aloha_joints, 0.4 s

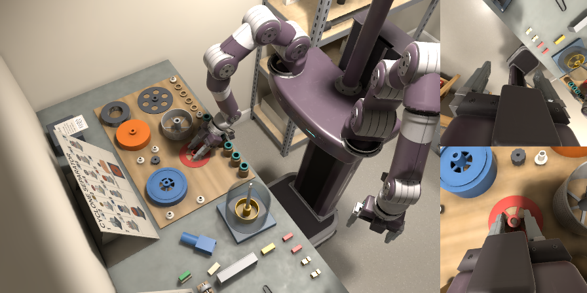R joints 7 50 63 84 0 -60 1, 420 -230 30, 68 -8 -73, -12 -99 -1, 44. L joints 52 2 19 124 0 34 -20, 234 411 320, 0 1 -100, 53 -85 0, 94. Torso joints 849. Base. Camera 806 540 1313, -31 -47 -82, -85 53 1
[0.908, 0.039, 0.332, 2.162, -0.001, 0.601, -0.349, 1.00, 0.120, 0.866, 1.097, 1.473, -0.006, -1.051, 0.009, 0.47, 0.849, 0.000, 0.000, 0.000]

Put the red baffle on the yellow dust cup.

[0.907, 0.039, 0.332, 2.162, -0.001, 0.601, -0.348, 1.00, 0.119, 0.869, 1.095, 1.470, -0.005, -1.046, 0.009, 0.00, 0.849, 0.000, 0.000, 0.000]
